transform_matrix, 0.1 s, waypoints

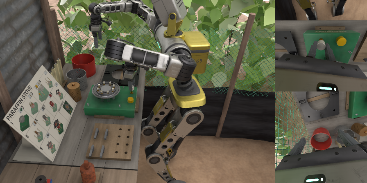R 423 -363 236, 0 0 -100, 19 98 0, 110. L 247 -53 92, 0 0 -100, 41 91 0, 26. Base. Camera 363 1114 947, -10 -79 -60, -99 13 0
right matrix: -0.982 0.190 0.001 0.423 0.190 0.982 0.003 -0.363 0.000 0.003 -1.000 0.236; gripper: 0.110
left matrix: -0.910 0.415 -0.001 0.247 0.415 0.910 -0.002 -0.053 0.000 -0.002 -1.000 0.092; gripper: 0.026
base: 0.000 0.000 0.000

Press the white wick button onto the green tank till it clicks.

right matrix: -0.982 0.189 -0.004 0.423 0.189 0.982 0.009 -0.363 0.005 0.008 -1.000 0.236
left matrix: -0.907 0.420 0.005 0.247 0.420 0.907 0.000 -0.053 -0.004 0.002 -1.000 0.092; gripper: 0.020
